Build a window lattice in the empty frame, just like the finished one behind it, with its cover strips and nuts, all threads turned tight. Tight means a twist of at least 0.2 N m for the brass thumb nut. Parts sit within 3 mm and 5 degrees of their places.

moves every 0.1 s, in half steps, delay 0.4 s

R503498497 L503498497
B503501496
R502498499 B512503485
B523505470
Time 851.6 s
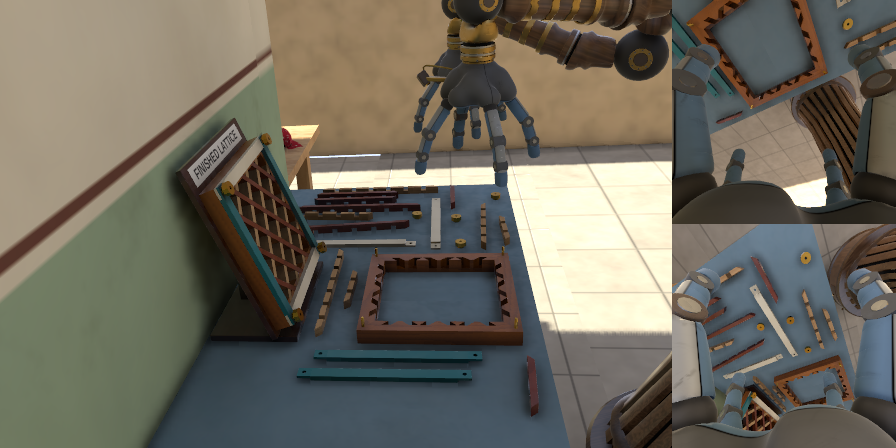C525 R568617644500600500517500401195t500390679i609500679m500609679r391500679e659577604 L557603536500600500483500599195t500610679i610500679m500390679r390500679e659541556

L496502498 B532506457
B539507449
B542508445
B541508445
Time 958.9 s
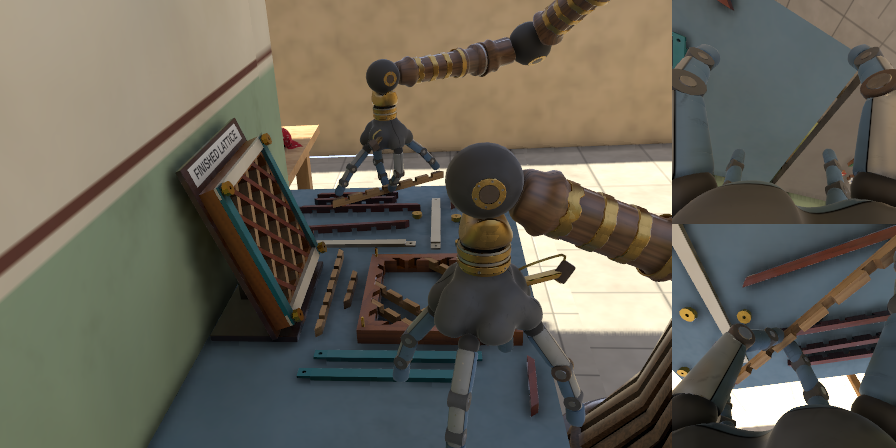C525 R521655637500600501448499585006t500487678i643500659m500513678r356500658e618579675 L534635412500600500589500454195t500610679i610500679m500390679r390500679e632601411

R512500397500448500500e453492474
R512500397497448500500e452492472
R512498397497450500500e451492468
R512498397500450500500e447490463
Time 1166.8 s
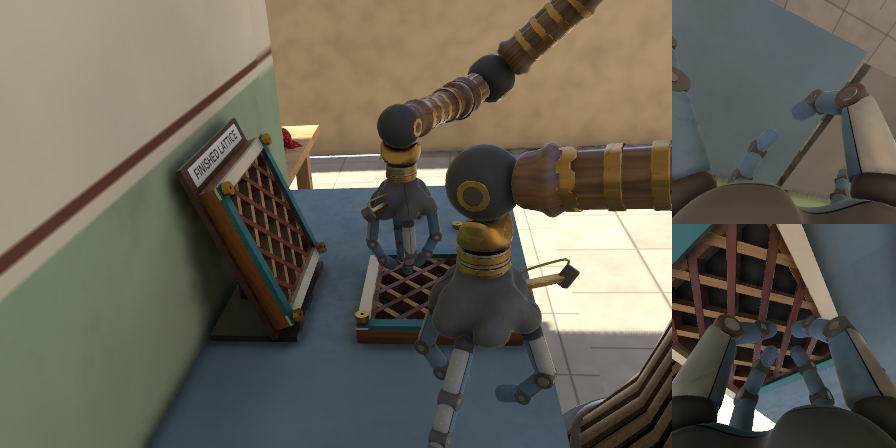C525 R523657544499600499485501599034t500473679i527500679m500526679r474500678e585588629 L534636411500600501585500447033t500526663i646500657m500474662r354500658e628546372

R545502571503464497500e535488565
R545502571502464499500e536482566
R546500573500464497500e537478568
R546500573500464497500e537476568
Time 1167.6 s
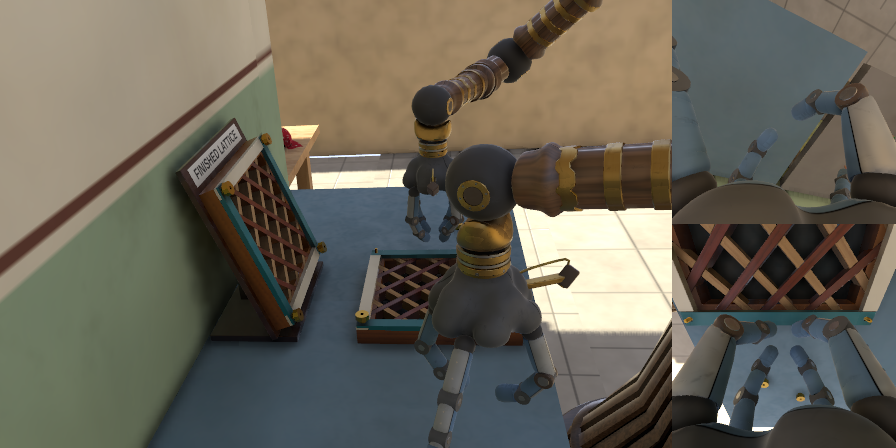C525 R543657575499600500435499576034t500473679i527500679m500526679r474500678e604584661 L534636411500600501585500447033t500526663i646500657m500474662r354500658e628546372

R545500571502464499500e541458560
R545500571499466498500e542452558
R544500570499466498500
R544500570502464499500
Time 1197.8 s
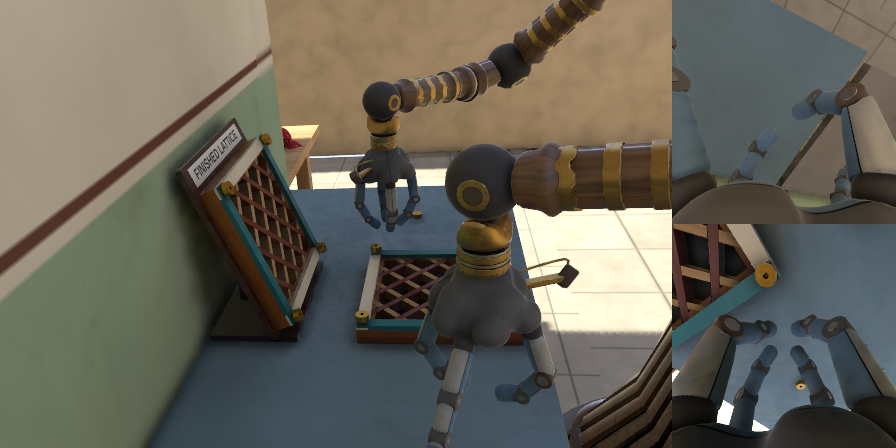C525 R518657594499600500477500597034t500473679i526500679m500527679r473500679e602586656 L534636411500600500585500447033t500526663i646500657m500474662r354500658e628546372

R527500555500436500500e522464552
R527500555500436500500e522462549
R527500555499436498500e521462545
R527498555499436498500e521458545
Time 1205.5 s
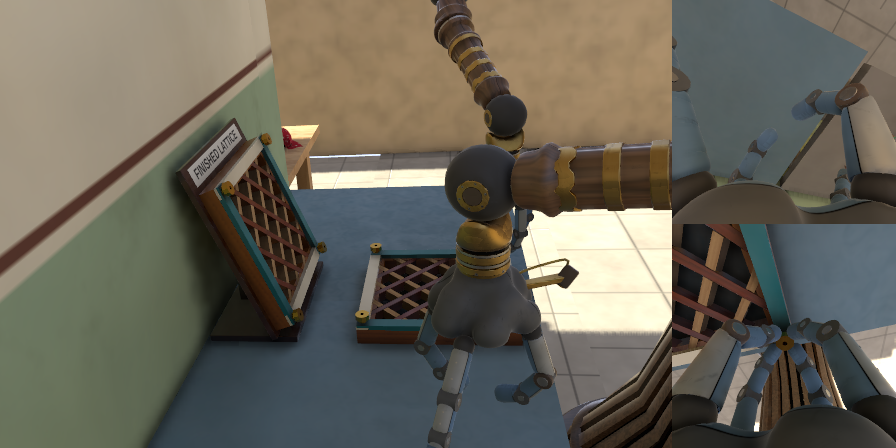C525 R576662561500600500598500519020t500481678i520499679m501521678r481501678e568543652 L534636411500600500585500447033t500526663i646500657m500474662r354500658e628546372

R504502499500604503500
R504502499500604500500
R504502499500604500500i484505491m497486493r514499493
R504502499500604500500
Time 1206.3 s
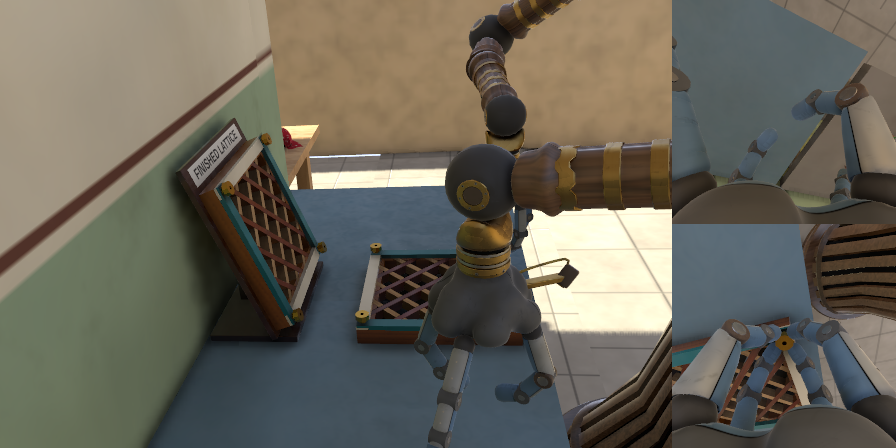C525 R576662561500600500517500401020t500481678i520499679m501520678r480500679e598578662 L534636411500600500585500447033t500526663i646500657m500474662r354500658e628546372

R502502499500604500500
R502502499500604500500
R502502499501604502500
R502500499501604502500
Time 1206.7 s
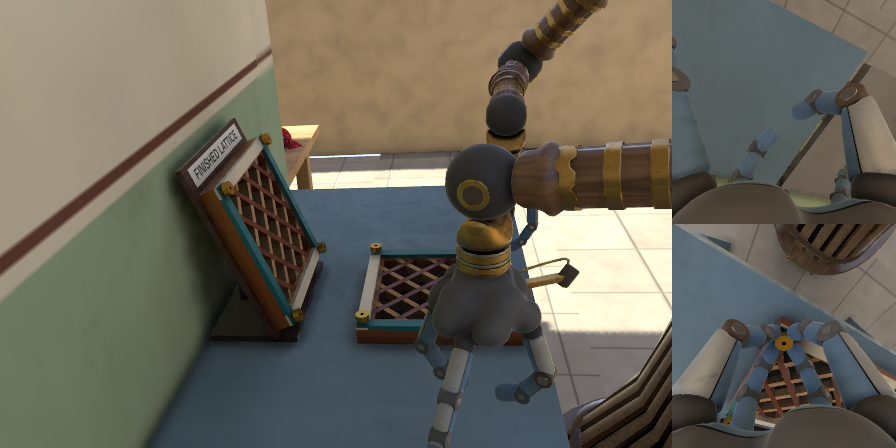C525 R576662561500600500442500419020t500480678i520500679m500520678r480499679e616594658 L534636411500600500585500447033t500526663i646500657m500474662r354500658e628546372

R502500499500604500500
R502502499500604500500
R502502499501604502500
R502500499501604502500e558534435
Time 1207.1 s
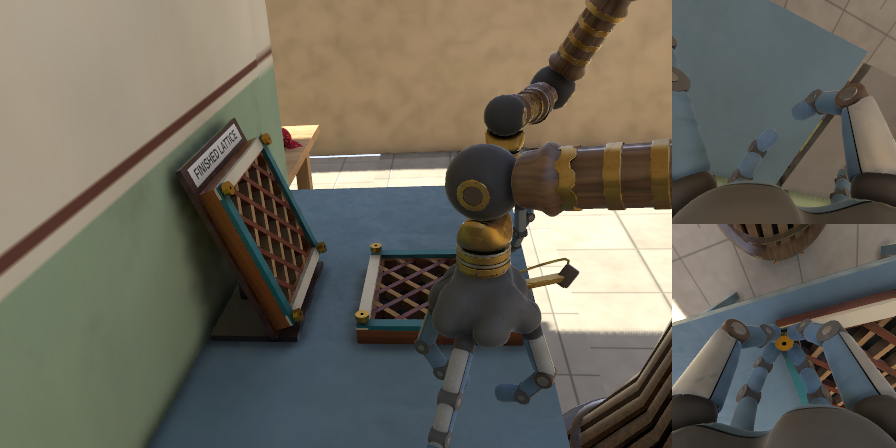C525 R576662561500600500401500484021t500481678i520500679m499521678r480499679e633608647 L534636411500600500585500447033t500526663i646500657m500474662r354500658e628546372

R502500499501604502500
R503500500500604500500
R503500500500598500500
R503500500500560500500i485502492m501485492r516500491
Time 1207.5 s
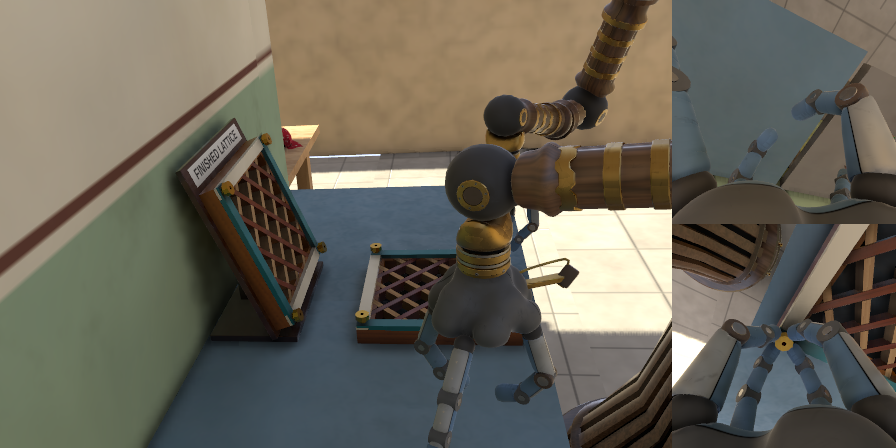C525 R576662561500600500419500559021t500481678i519500679m499521678r480499679e647617633 L534636411500600500585500447033t500526663i646500657m500474662r354500658e628546372

R503500500500520500500
hold
hold
Lt500503503i498500502m500496503r502500501
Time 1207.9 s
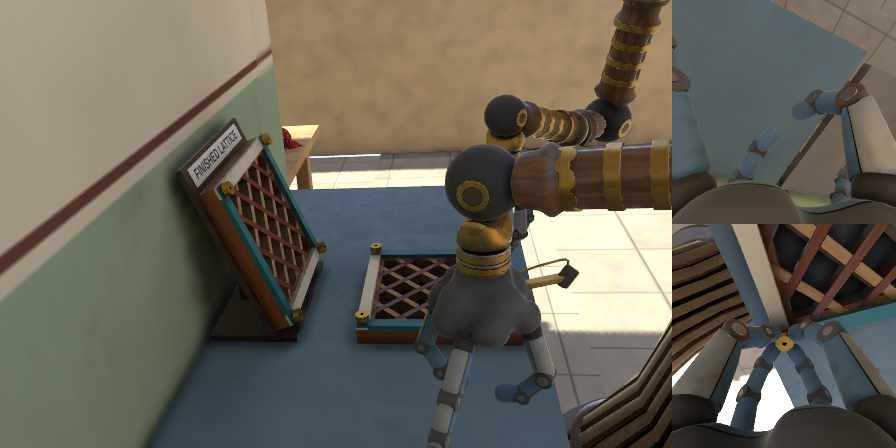C525 R576662561500600500479500598021t500481678i520501679m499522679r480500679e654620625 L534636411500600500585500447033t500526663i646500657m500474662r354500658e628546372

Lt500521513i490500508m500480513r510500508
Lt500551520i477500516m500456519r522500515
Lt500568513i470500517m500435514r530500517
Lt500557502i474500513m500441504r526500513
Lt500534496m500461497
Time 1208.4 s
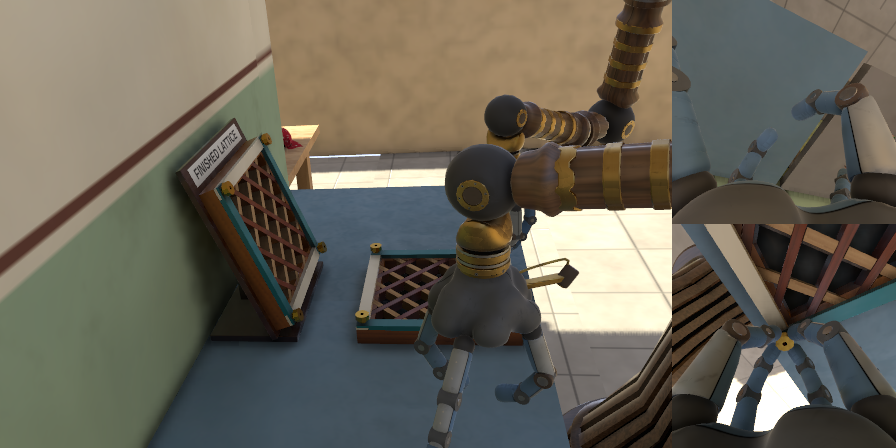C525 R576662561500600500483500599021t500481678i520501679m500522679r480500679e654620625 L534636411500600500585500447038t500529665i645500658m500471664r356500659e628546372

Rt500507496i485502492r515501492 Lm500480496
hold
Lt500501499
Rt500504498i492501496m500492496r508500496 L501498507500496500500t500489500i494500501m500506500r507500501
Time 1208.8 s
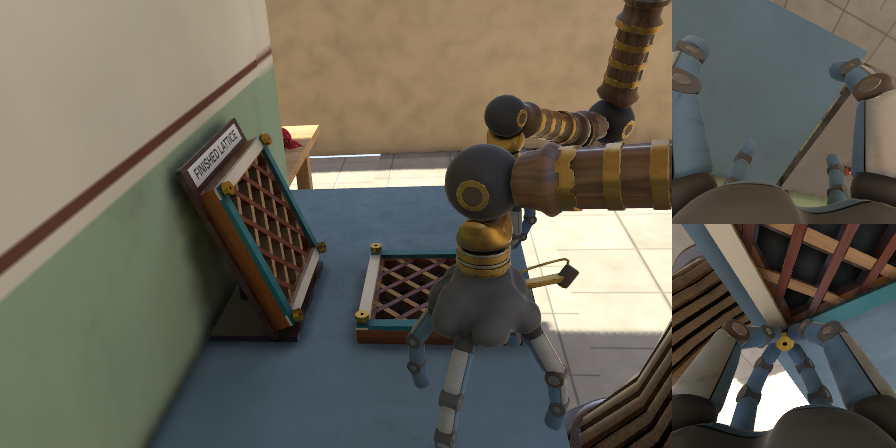C525 R576662561500600500483500599021t500481678i520501679m500522679r480500679e654620625 L534636411500600500585500447179t500602681i614500677m500403682r387500677e628546372

Rt500500501i499500500m500499500r500499500 L499500514500490500500t500487500i488500501m500512500r513500501
Rt500499500i501500500m500501500r499500500e494498508 L493502523500484500500t500489500i488500500m500511500r513500500
R501502502500498500500t500498500i501500500m500501500r499500500 L489504534498478501500t500494499i490500499m500510499r511500499
R501502502500494500500t500498499i502500499m500502499r498500499e487494519 L483506545498472501500t500496499i490500499m500510499r511500499
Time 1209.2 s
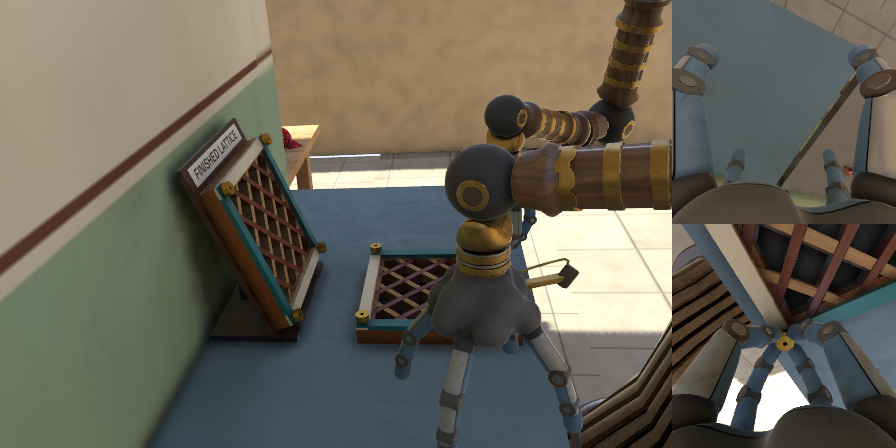C525 R576662561500600500483500599021t500481678i520501679m500522679r480500679e654620625 L534636411500600500585500448195t500609679i610500679m500391679r390500678e628546372

R501500502500490500500t500497500i503500500r497500500e483492524 L480506552500466500500t500496500i489500500m500511500r512500500
R501498502500480500500t500492500i508500499m500508499r491500499e476488530 L480506560500462500500t500494500i488500500m500512500r513500500
R503496503498466501500i507500500m500507500r493500500 L476510569500458500500t500492500i488500500m500513500r513500500
R501486502498450501500m500504500 L474510573500454500500t500491500i488500500m500512500r512500500
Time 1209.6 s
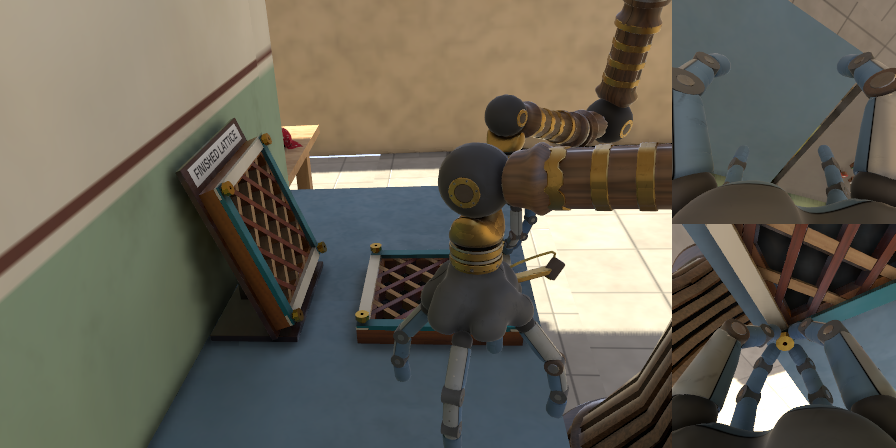C525 R576663561500600500481500598025t500479678i522501679m500524679r478500679e652619627 L531637417500600500592500461169t500595679i595500679m500406679r407500679e624551374

R497472503500436500500t500498501m500500501 L474510573500452500500t500492500i488500500m500512500r513500500
R483472504500420500500 L474510573498452501500t500492500i488500500m500512500r512500500
R462482507499406498500 L474510573498454501500t500491500i488500500m500512500r512500500e453538538
R449492510499398498500e408456552 L474510573501454502500t500490500i488500500m500512500r512500500
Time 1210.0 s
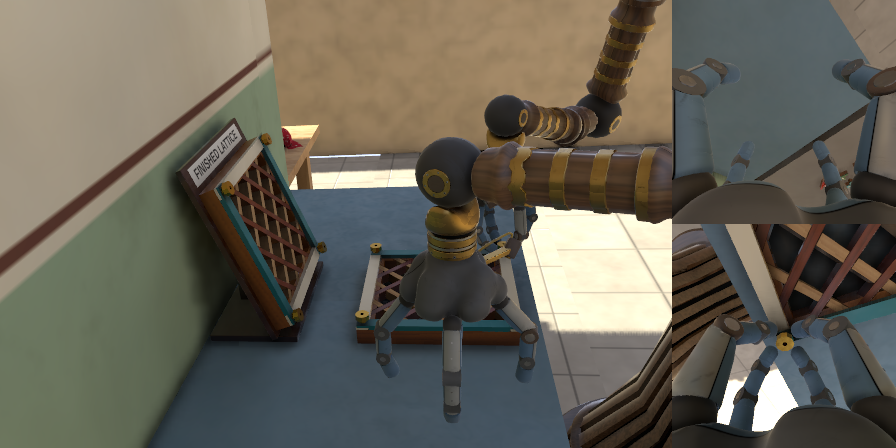C525 R576662561500600500461500592039t500472678i529501679m500530678r471500678e646616634 L526639431500600500600500491146t500587679i580500679m500421679r422500679e614559380

R446496510498396501500e401442559 L474510573501454502500t500490500i488500500m500512500r512500500
R446498510498396501500e403432558 L474510573498452501500t500489500i488500500m500512500r512500500
R446500510497398500500e405426551 L474510573500452500500t500488500i488500500m500512500r512500500
R448500512497398500500 L474510573501454502500t500488500i488500500m500512500r512500500
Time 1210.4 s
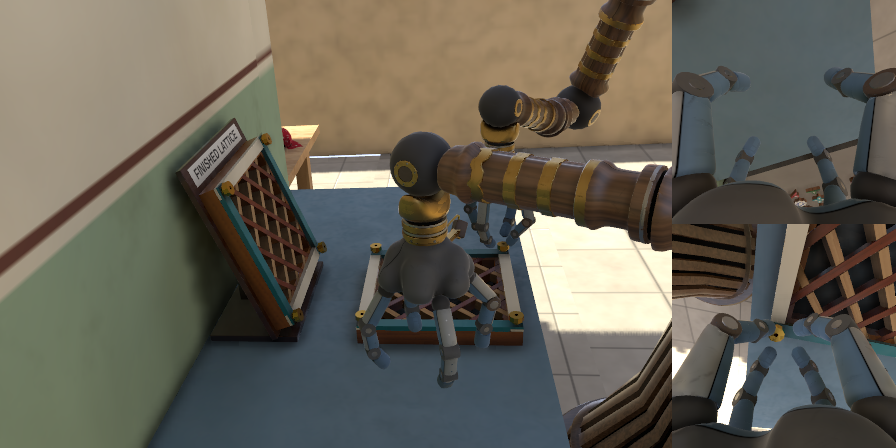C525 R570657562501600501413500550040t500471679i530500679m500530679r471500679e630610642 L520641447500600500596500528121t500576679i566500679m500435679r437500679e604569389

R448500512498396501500 L476510571500454503500t500488500i488500500m500512500r512500500
R449500510498402501500 L476508569498456501500t500488500i488500500m500512500r512500500
R456498510497416500500 L480508558498462501500t500488500i488500500m500512500r512500500e465522549
R461498509497424500500e456454510 L482508554501466502500t500488500i487500500m500512500r506500500e472518541
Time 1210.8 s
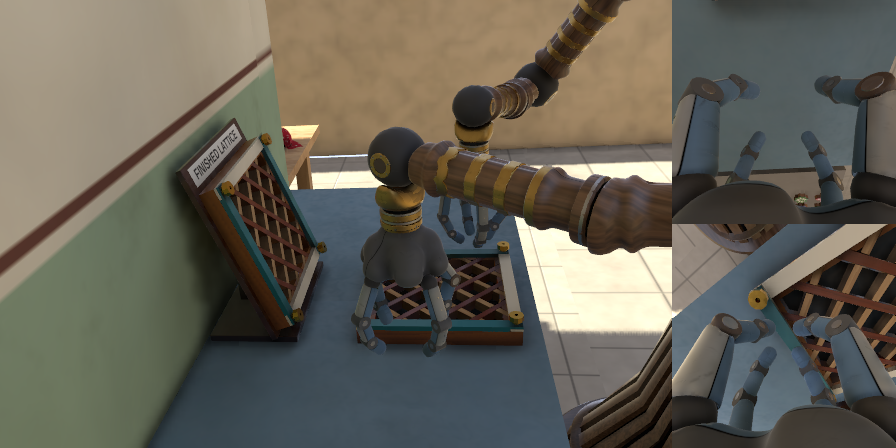C525 R557657564500600501404501472040t500471679i530500679m500530679r471500679e609594653 L513644463501600500579499561092t500561679i551500679m500450679r451500679e595577401

R461500509498420501500e458456506 L480506555501464502500t500488500i494500500m500506500r505500500e473520546
R456500510500412500500 L480508560500460503500t500488500i495500500m500504500r504500500e469520554
R452498511500408500500 L476510563500458503500t500499499i496500499m500504499r503500499
R452498508498408501500 L476510563501460502500t500497498i491500497m500509497r509500497
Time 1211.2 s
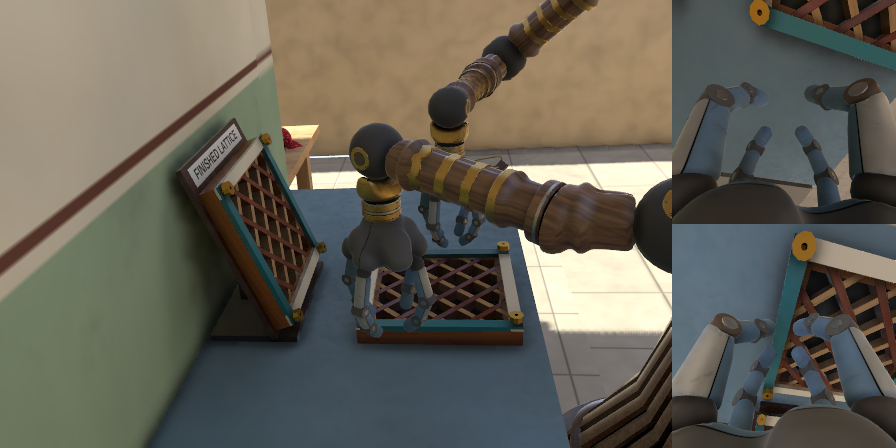C525 R546657565500600500446500416039t500471679i530501679m500530679r471500679e595579657 L508646477501600500556500583062t500546679i537500679m500464679r465500679e587583412

R455500508498410501500 L480510558500462500500t500495500i499500500m500501500r501500500
R455498508498412501500 L485516548498466501500t500496500i497500499m500503499r503500499
R457498507498414501500 L487520539500470503500t500494498i493500497m500507497r507500497e485510535
R457498507500414500500 L491520528500476503500t500498501i503500501m500497501r498500501
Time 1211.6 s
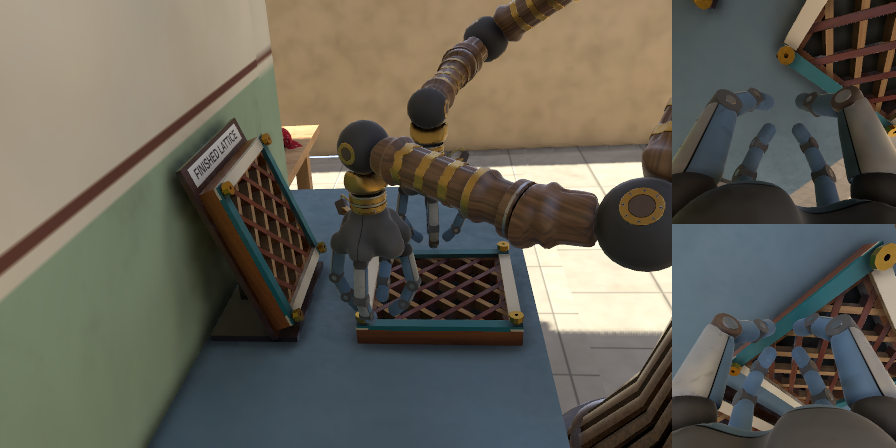C525 R536657567500600500511500401039t500471679i530501679m500530679r471500679e583566657 L502648490501600500528500596046t500536678i530500679m500471679r470500678e581588425

R455498508500412500500e465454482 L494520521500480503500t500499500i500499500m500499500r500501500
R455498505498414501500e468456482 L495520517501482502500t500501501i506500502m500493502r494500502
R457498507498416501500 L498516510501486502500
R458500508500416500500 L501514504501490502500t500500501
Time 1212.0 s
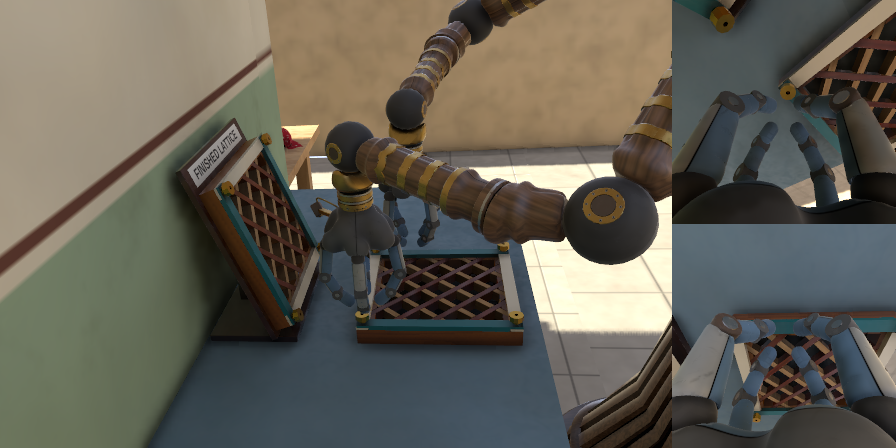C525 R526657569500600500571500429039t500471679i530501679m500530679r471500679e575556655 L499652500501600500502500600033t500529677i523500676m500477676r476500676e577590433

R461500506500422500500 L503508500r499500501
R465500505498432501500
R475502505498448501500e489488486
R485504504500466503500e491490489
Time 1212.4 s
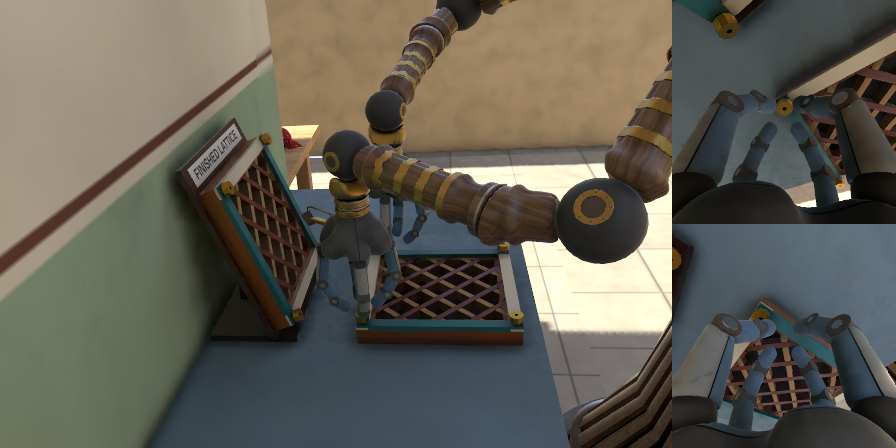C525 R515657570501600500599499488039t500471679i530500679m500530679r471500679e568548650 L497657503500600500490500599039t500530678i529500678m500471678r471500678e577592437

R494502502500482503500
hold
hold
R503514500t500504500i497499500m500497500r502500500 L501516502t500497500i498500500m500502500r503500500
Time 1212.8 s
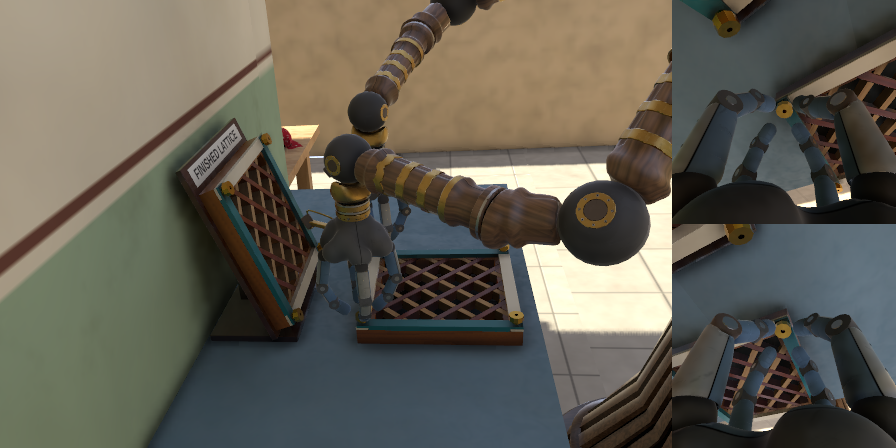C525 R508657571501600500594500534039t500471679i530500679m500530679r471500679e566545647 L497657503500600500489500599040t500530679i529500678m500470678r470500679e578592437

R503530500t500506500i495499500m500494500r504500500 L501530502t500495500i496500500m500504500r505500500
R503526500t500506500i495500500r505500500 L503526500t500495500r505500500
R503514500500502500500t500506500i495500500m500494500r505500500 L503514500t500495500i496500500m500504500r505500500
Rt500506500i495500500m500494500r505500500 L503504500t500495500i496500500m500504500r505500500
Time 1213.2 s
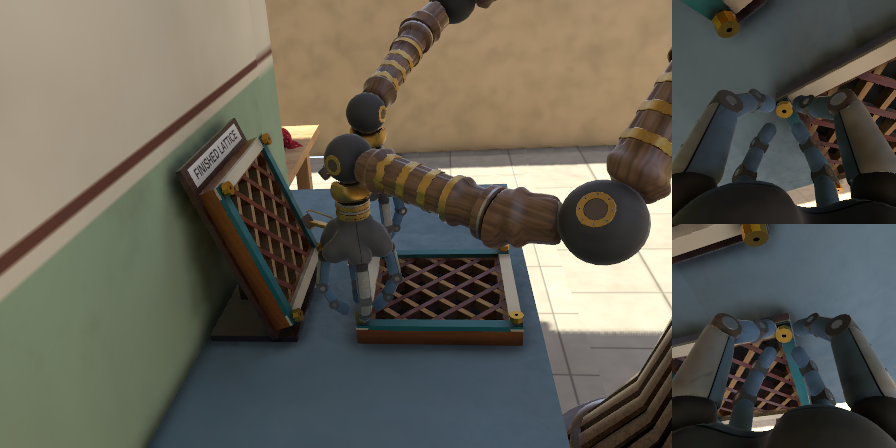C525 R507658572500600500592500539039t500471679i530500679m500530679r471500679e566545647 L497658503500600500489500599040t500529679i529500678m500470678r471500679e578593437

R503500500500502500500t500506500i495500500m500494500r505500500 L503500500498502501500t500495500i496500500m500504500r505500500
R503500500500504500500t500500499i494500500m500494499r505500500 L502498499498504501500t500494500i495500500m500505500r506500500
R503500500500508500500i499500500m500499499r505500500 L502498499500508500500t500500499i495500500m500505500r501500499
R503500500500520500500t500507497i496500497m500494497r504500498 L502500499500520500500i495500500m500505500e488488492
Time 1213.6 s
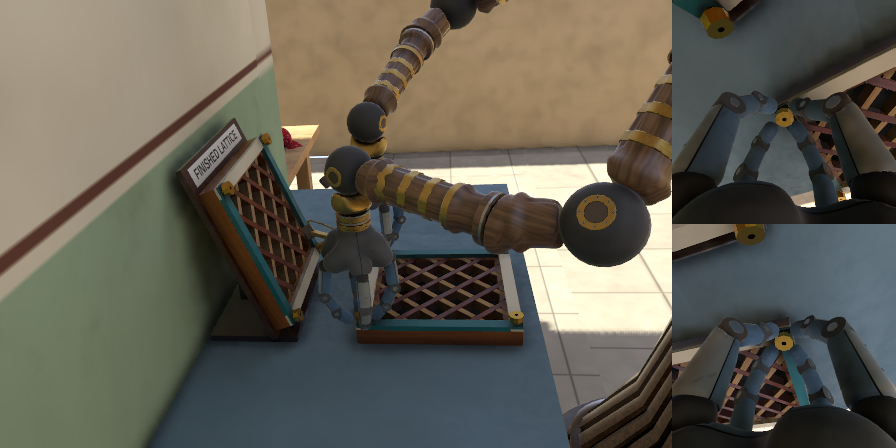C525 R508663572500600500593500538025t500478680i524500679m500523679r476500679e566548646 L497663503500600500489500599029t500523679i525500679m500474679r476500679e579594438

R500500500500534500500t500512496i490501495m500489495r508500495 L502500499500534500500t500494497i497500498m500503498r506500497
R501500502500560500500t500514494i486501492m499485492r512499492e504512499 L503498500500560500500t500489496i492500495m501507495r512500495
R503500500500586500500i485501492m499483491r513498492 L501498502500586500500t500486494i487500492m501512492r517500492
R503500500501596502500t500512494i485501492m498482491r513498493 L502498499500596500500i486502492m501513493r517500492e467456475
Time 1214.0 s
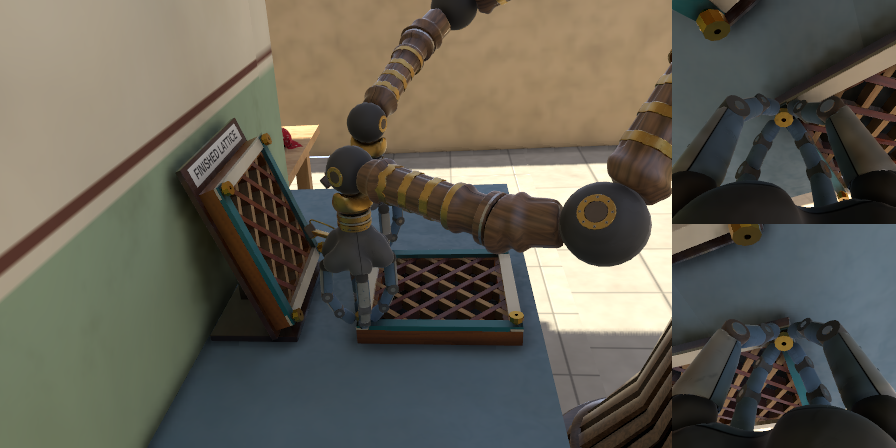C525 R508663572500600500594500533024t500478680i522499680m500521680r479500680e567549646 L497663503500600500494500600023t500521680i521500679m499479679r479500680e578593437

R503498500500598500500m498483491 L502498499500596500500
R503498500500598500500e512526498 L502498499500596500500e468456480
R503498500500596500500 L500496500502598499500
R503498500500596500500 L500498500502598499500
